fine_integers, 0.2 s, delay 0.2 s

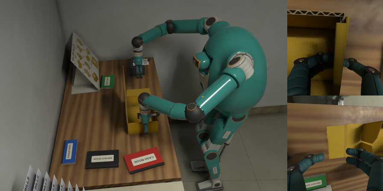R 500 -207 112, 0 21 -98, -2 98 21, 48, tips 0 -33 130, 12 32 130, -12 32 130. L 494 205 20, 1 -2 -100, -1 100 -2, 8, tips 0 15 129, 12 -9 130, -12 -9 131. Base. Camera 567 1420 1238, -5 -78 -62, -100 8 -3
49985,-20724,11215,-293,31200,3344,4830,0,-3336,12970,1152,3189,13034,-1151,3218,13036,49420,20507,2031,-94,31321,-252,752,0,1524,12907,1152,-941,12977,-1151,-936,13058,0,0,0

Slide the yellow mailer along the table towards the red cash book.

50019,-20676,11170,-293,31207,3341,4870,0,-3412,13043,1151,3196,13007,-1152,3297,13062,49395,20574,1869,-96,31338,-239,3797,0,2721,12959,1152,-2707,12985,-1152,-2712,13008,6,0,2
